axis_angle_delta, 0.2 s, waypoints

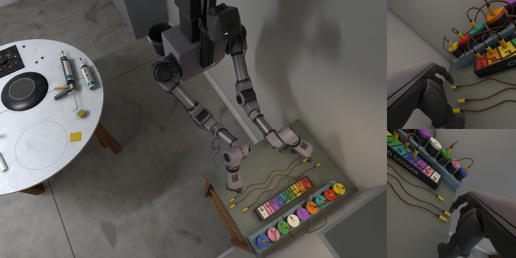R 660 -186 101, -2 -15 -99, 98 -21 1, 45, tips 15 5 122, 24 87 123, 5 43 74, -11 40 66, -27 38 60. L 738 232 93, 14 22 -97, -88 -42 -22, 45, tips 15 -5 121, 24 -88 123, 5 -43 74, -11 -40 66, -27 -38 59. Base. Camera 729 -464 1367, -33 20 -92, 53 85 -1

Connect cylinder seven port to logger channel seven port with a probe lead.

right position: 1.3 -0.6 -1.4; rotation: -0.99 0.07 0.13 7.6; gripper: 4.5; thumb: 0.0 0.0 0.0; index: 0.0 0.0 0.1; middle: 0.0 0.0 0.0; ring: 0.0 0.0 -0.1; little: 0.0 -0.1 0.0
left position: -0.7 1.6 -1.1; rotation: 0.68 0.52 -0.52 9.6; gripper: 4.5; thumb: 0.0 0.0 0.0; index: 0.0 0.0 0.0; middle: 0.0 0.0 0.0; ring: 0.0 0.1 0.0; little: 0.0 0.0 0.0
base: 0.0 0.0 0.0
